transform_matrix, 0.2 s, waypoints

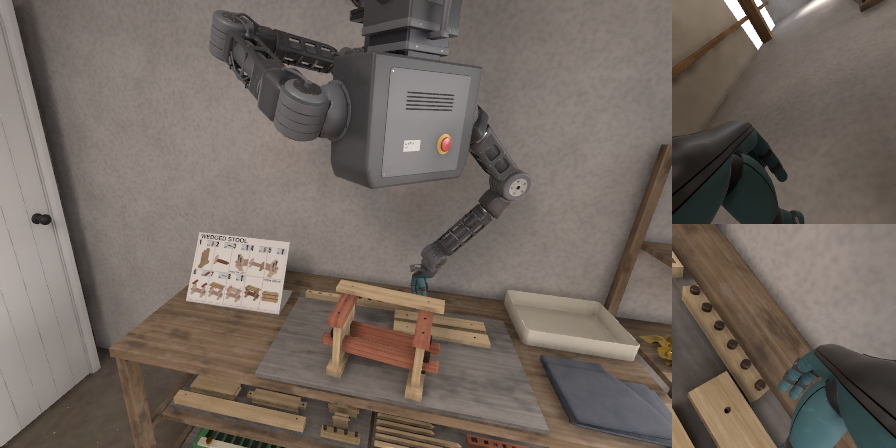R 162 -358 118, -18 0 -98, 89 -42 -17, 67, tips 15 6 124, 24 88 126, 6 88 125, -10 40 66. L 391 -264 987, 69 -72 0, 64 61 -47, 22, tips 16 -21 124, 15 -72 125, 7 -43 74, -10 -40 66. Base. Camera -629 605 842, 78 -53 -34, -55 -83 4
right matrix: 0.416 0.891 -0.183 0.162 0.906 -0.423 0.001 -0.358 -0.076 -0.166 -0.983 0.118; gripper: 0.067; thumb: 0.015 0.006 0.124; index: 0.024 0.088 0.126; middle: 0.006 0.088 0.125; ring: -0.010 0.040 0.066
left matrix: -0.339 0.640 0.689 0.391 -0.328 0.606 -0.725 -0.264 -0.882 -0.471 0.004 0.987; gripper: 0.022; thumb: 0.016 -0.021 0.124; index: 0.015 -0.072 0.125; middle: 0.007 -0.043 0.074; ring: -0.010 -0.040 0.066
base: 0.000 0.000 0.000

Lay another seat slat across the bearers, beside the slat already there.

right matrix: 0.536 0.838 -0.104 0.127 0.843 -0.537 0.017 -0.363 -0.041 -0.097 -0.994 0.103; ring: -0.010 0.040 0.065
left matrix: -0.339 0.640 0.689 0.391 -0.328 0.606 -0.724 -0.264 -0.882 -0.472 0.004 0.987
